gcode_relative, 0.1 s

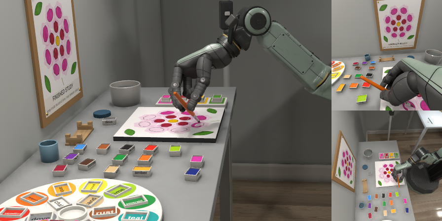R 606 256 89, 11 60 -79, 97 -24 -5, 6, tips 20 43 149, 31 66 150, 8 69 150, -14 52 68. Camera 356 1390 425, 25 -93 -29, -97 -24 -5

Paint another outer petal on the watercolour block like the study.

G91 G1 X-2.6 Y2.9 Z-0.6 A0.0 B0.0 C0.0 S0.0
